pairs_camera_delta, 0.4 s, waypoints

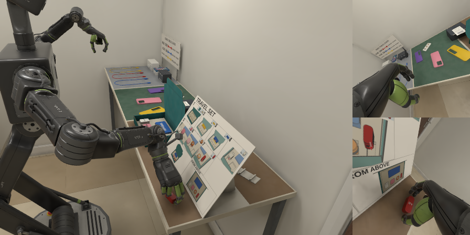R -18 274 883, -6 88 46, 59 41 -70, 61, tips 15 9 125, 24 85 125, 6 85 126, -10 40 66, -21 39 60. L -455 -400 1452, -6 88 47, -79 25 -56, 45, tips 15 -17 124, 24 -76 125, 6 -77 125, -10 -40 66, -21 -39 60. Base. Camera 680, 6 -88 -47

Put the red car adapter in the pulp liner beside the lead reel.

R: position x=-1 y=+2 z=+1 rotation rx=+0.0 ry=+0.0 rz=+0.0 grip=-2 thumb thumb_x=+0 thumb_y=+4 thumb_z=+0 index index_x=+0 index_y=-5 index_z=+0 middle middle_x=+0 middle_y=-6 middle_z=+0 ring ring_x=+0 ring_y=+0 ring_z=+0 little little_x=+0 little_y=+1 little_z=+0 | L: position x=+0 y=+0 z=+0 grip=+1 thumb thumb_x=+0 thumb_y=+0 thumb_z=+0 index index_x=+0 index_y=+0 index_z=+0 middle middle_x=+0 middle_y=-1 middle_z=+0 ring ring_x=+0 ring_y=+0 ring_z=-1 little little_x=+0 little_y=+0 little_z=+0 | base forward=+0 left=+0 turn_left=+0.0
